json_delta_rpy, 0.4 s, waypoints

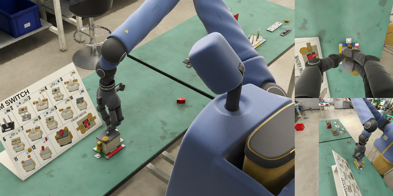R 559 70 105, -1 1 -100, -100 1 1, 0, tips 0 -10 172, 15 7 176, -15 15 177. Base. Camera -477 835 1236, 57 -54 -62, -69 -73 0

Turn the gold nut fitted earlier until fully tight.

{"arm": {"position": {"x": -0.2, "y": 1.8, "z": 11.9}, "rotation": {"roll": 0.1, "pitch": 0.1, "yaw": 0.9}, "grip": 0.20, "thumb": {"thumb_x": 0.0, "thumb_y": -17.1, "thumb_z": 3.9}, "index": {"index_x": 0.0, "index_y": 21.5, "index_z": 2.8}, "middle": {"middle_x": 0.0, "middle_y": 10.5, "middle_z": 1.6}}, "base": {"forward": 0.0, "left": 0.1, "turn_left": 0.0}}
